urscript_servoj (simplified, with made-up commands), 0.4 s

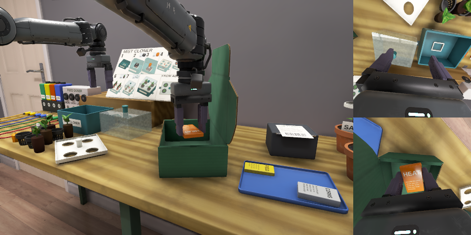R joints -19 4 -8 103 -13 -84 -26, 308 -199 128, 0 -1 -100, -74 68 0, 52. L joints 0 1 6 99 5 -99 -11, 428 297 215, 0 0 -100, 0 100 0, 94. Torso joints 742. Base. Camera -164 -453 294, 82 52 -24, 53 -85 -2
right: servoj([-0.3268, 0.0781, -0.1387, 1.8005, -0.2248, -1.4656, -0.4481])
right: rq_move(115)
left: servoj([-0.0056, 0.0139, 0.1005, 1.7338, 0.0855, -1.7297, -0.1846])
left: rq_move(0)
set_torso([0.742])
set_base([0.000, 0.000, 0.0000])

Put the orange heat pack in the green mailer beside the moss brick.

right: servoj([-0.0657, 0.0248, -0.2669, 1.5504, -0.0984, -1.4828, -0.2919])
right: rq_move(120)
left: servoj([-0.0051, 0.0131, 0.1015, 1.7334, 0.0853, -1.7303, -0.1856])
set_base([0.000, 0.000, -0.0002])
